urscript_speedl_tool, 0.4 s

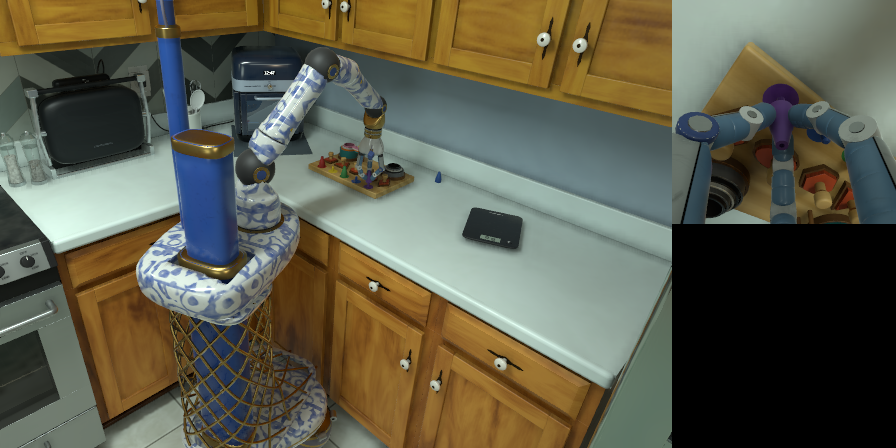R 148 722 1617, -1 100 1, -82 -2 57, 13, tips 0 -16 145, 11 6 146, -14 7 146. Base. Camera 795, 2 50 87, 100 -4 0

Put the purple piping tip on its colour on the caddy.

speedl(in_tool([0.000, -0.001, 0.038, 0.00, 0.00, 0.00]), a=5)
rq_move(255)
set_thumb([0.000, 0.000, 0.000])
set_index([0.000, 0.000, 0.000])
set_middle([0.000, 0.000, 0.000])
set_base([0.000, 0.000, 0.000])
